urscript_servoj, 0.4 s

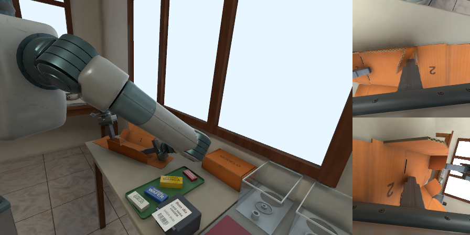R joints 43 40 -77 76 137 -46 -11, 566 -92 14, 0 90 -43, 0 43 90, 0. L joints 98 23 -144 105 88 -22 75, 535 111 48, 1 -30 -95, 4 95 -30, 0. Torso joints 778. Base. Camera -207 -639 556, 87 38 -31, 42 -91 7
servoj([0.7564, 0.6951, -1.3393, 1.3238, 2.3863, -0.7978, -0.1952]) # right
rq_move(255) # right
servoj([1.7021, 0.4044, -2.5141, 1.8332, 1.5276, -0.3792, 1.3114]) # left
rq_move(255) # left
set_torso([0.778])
set_base([0.000, 0.000, 0.0000])

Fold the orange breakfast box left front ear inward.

servoj([0.7613, 0.6840, -1.3732, 1.3113, 2.3529, -0.7721, -0.1767]) # right
servoj([1.5875, 0.4365, -2.3125, 1.7989, 1.5351, -0.6011, 1.2628]) # left
set_base([0.000, 0.000, -0.0005])
